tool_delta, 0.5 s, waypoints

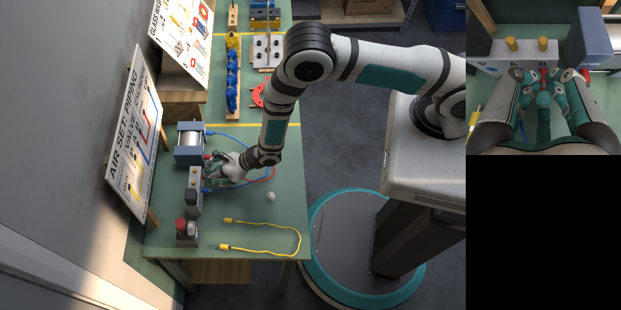R -137 1093 558, -76 64 2, 54 62 57, 19, tips 0 -20 147, 19 -6 147, 7 9 149, 13 -17 93, -12 -4 150. Base. Camera 1150, -5 86 50, 100 6 0

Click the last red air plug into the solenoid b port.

R500500499500500500510t500496500i504499500m506510500r500500500l490497501
